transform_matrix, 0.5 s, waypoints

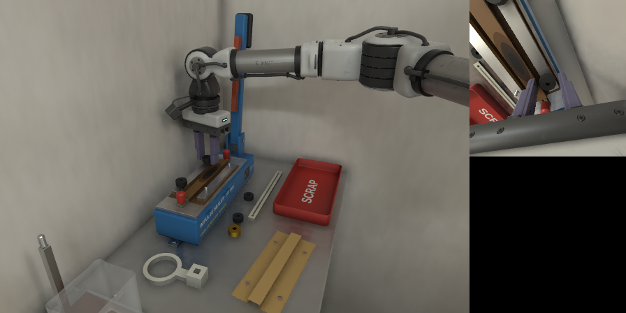R 882 -39 97, 0 0 -100, 99 14 0, 34. Base. Camera 345 405 428, 64 -64 -43, -71 -71 0
matrix: -0.138 0.990 -0.001 0.882 0.990 0.138 -0.002 -0.039 -0.002 -0.002 -1.000 0.097; gripper: 0.034
base: 0.000 0.000 0.000

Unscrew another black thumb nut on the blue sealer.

matrix: -0.853 0.522 0.002 0.882 0.522 0.853 -0.001 -0.039 -0.002 0.000 -1.000 0.097; gripper: 0.013
